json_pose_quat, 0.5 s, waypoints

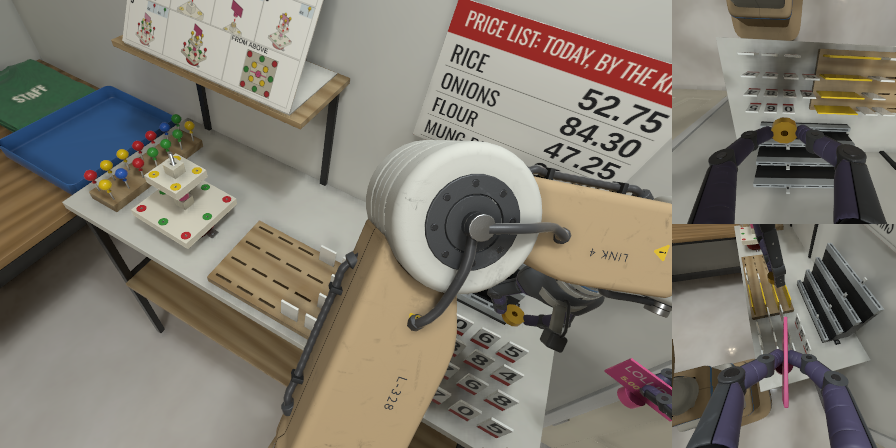R 369 -51 1161, 21 66 -72, 95 -30 0, 0, tips 0 -7 145, 0 8 146. L 401 125 1135, 17 1 -99, -7 100 0, 24, tips 0 21 146, 0 -19 146. Base. Camera 34 302 1617, 60 21 -77, 46 -88 12
{"right": {"position": [0.369, -0.051, 1.161], "rotation": [0.223, -0.747, -0.548, -0.303], "gripper": 0.000, "thumb": [0.000, -0.007, 0.145], "index": [0.000, 0.008, 0.146]}, "left": {"position": [0.401, 0.125, 1.135], "rotation": [0.085, -0.034, 0.996, 0.004], "gripper": 0.024, "thumb": [0.000, 0.021, 0.146], "index": [0.000, -0.019, 0.146]}, "base": [0.000, 0.000, 0.000]}

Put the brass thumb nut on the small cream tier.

{"right": {"position": [0.369, -0.052, 1.161], "thumb": [0.000, 0.004, 0.140], "index": [0.000, -0.009, 0.137]}, "left": {"position": [0.401, 0.124, 1.136], "gripper": 0.010, "thumb": [0.000, 0.008, 0.141], "index": [0.000, -0.001, 0.139]}, "base": [0.000, 0.017, -0.001]}
